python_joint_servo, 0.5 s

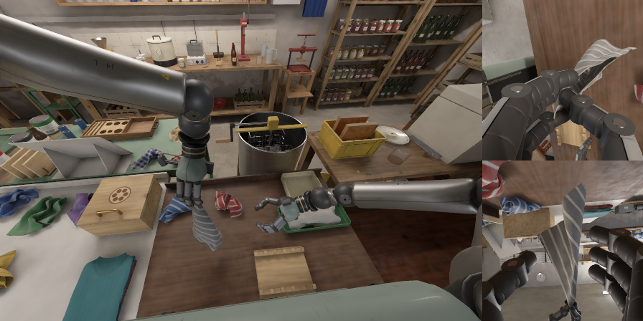R joints 78 65 -124 113 -6 29 -45, 394 -113 175, -1 91 -42, -100 -1 1, 54, tips 0 -37 145, 23 34 146, 0 35 147, -23 35 147. L joints 126 13 -123 109 -70 48 -19, 392 106 348, -38 18 -91, 89 -21 -41, 0, tips 0 5 144, 23 6 144, 0 -9 150, -23 4 144. Torso joints 849. Base. Camera 135 -11 776, 68 -7 -73, -11 -99 0
right.servo_j([1.358, 1.143, -2.162, 1.974, -0.105, 0.512, -0.790])
right.gripper.move(0.054)
right.move_thumb(0.000, -0.037, 0.145)
right.move_index(0.023, 0.034, 0.146)
right.move_middle(0.000, 0.035, 0.147)
right.move_ring(-0.023, 0.035, 0.147)
left.servo_j([2.207, 0.223, -2.149, 1.900, -1.223, 0.841, -0.337])
left.gripper.move(0.000)
left.move_thumb(0.000, 0.005, 0.144)
left.move_index(0.023, 0.006, 0.144)
left.move_middle(0.000, -0.009, 0.150)
left.move_ring(-0.023, 0.004, 0.144)
torso.move(0.849)
base.move(0.000, 0.000, 0.000)

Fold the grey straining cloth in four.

right.servo_j([1.210, 1.084, -2.138, 1.834, 0.061, 0.645, -0.805])
right.move_index(0.023, 0.035, 0.147)
left.servo_j([2.231, 0.062, -2.213, 1.837, -1.261, 0.909, -0.454])
left.move_thumb(0.000, -0.003, 0.140)
left.move_index(0.023, 0.005, 0.144)
left.move_middle(0.000, 0.005, 0.144)
torso.move(0.850)
